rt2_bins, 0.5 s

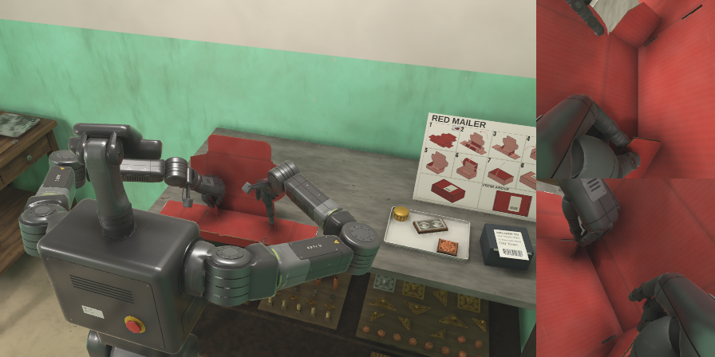R 508 -118 950, 1 4 -100, 75 66 3, 71, tips 15 -12 123, 15 103 125, 7 44 74, -10 40 65, -21 39 59. L 545 73 889, 28 16 -95, -54 84 -2, 0, tips 17 -40 124, 17 -51 125, 6 -45 62, -10 -43 56, -22 -42 50. Base. Camera -594 -537 1944, 75 28 -60, 33 -95 -3

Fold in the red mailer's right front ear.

0 106 99 131 151 154 72 65 128 128 128 128 128 128 128 128 128 128 128 128 128 128 128 128 128 128 128 128 128 255 128 128 128 128 128 128 128 128 128 128 128 128 128 128 128 128 128 128
